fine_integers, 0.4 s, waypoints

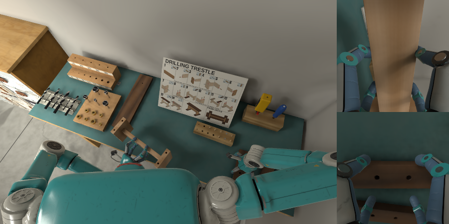R 189 -467 37, -1 0 -100, 38 -93 0, 94, tips 0 -54 123, 54 0 123, 0 54 123, -54 0 123. L 301 10 123, 78 -62 1, 44 55 71, 78, tips 0 48 122, 44 0 122, 0 -44 122, -49 0 122. Base. Camera 28 -166 1025, 44 4 -90, -4 -100 -7
18898,-46654,3678,30804,6055,-114,9383,0,-5368,12291,5354,0,12338,0,5355,12333,-5410,0,12308,30075,963,12311,10481,11625,925,7763,0,4750,12231,4429,0,12241,0,-4353,12246,-4893,0,12211,0,0,0

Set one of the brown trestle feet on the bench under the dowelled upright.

18880,-46683,1400,30875,5843,17,9384,0,-5383,12290,5354,0,12328,0,5355,12324,-5402,0,12276,30025,954,12420,10474,11616,925,6323,0,83,10259,-1463,0,8507,0,1488,8437,1332,0,8639,-65,7,-15
